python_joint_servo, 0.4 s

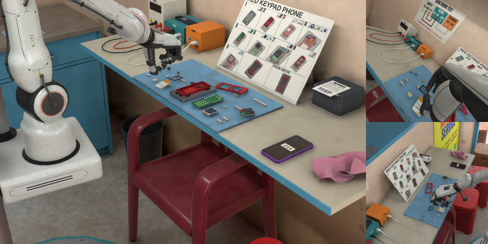R joints -16 -9 137 62 13 -75, 523 204 64, 16 12 -98, 87 46 19, 2, tips 24 50 154, 26 84 156, 9 62 106, -14 57 94, -30 56 85. Torso joints 449. Base. Camera -131 -1332 791, 37 79 -49, 90 -44 -2
arm.servo_j([-0.286, -0.160, 2.391, 1.079, 0.222, -1.302])
arm.gripper.move(0.002)
arm.move_thumb(0.024, 0.050, 0.154)
arm.move_index(0.026, 0.084, 0.156)
arm.move_middle(0.009, 0.062, 0.106)
arm.move_ring(-0.014, 0.057, 0.094)
arm.move_little(-0.030, 0.056, 0.085)
torso.move(0.449)
base.move(0.000, 0.000, 0.000)

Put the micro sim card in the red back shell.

arm.servo_j([-0.353, -0.153, 2.362, 0.427, 0.187, -0.511])
arm.move_thumb(0.024, 0.049, 0.154)
arm.move_index(0.025, 0.084, 0.156)
arm.move_middle(0.008, 0.062, 0.106)
arm.move_ring(-0.015, 0.057, 0.093)
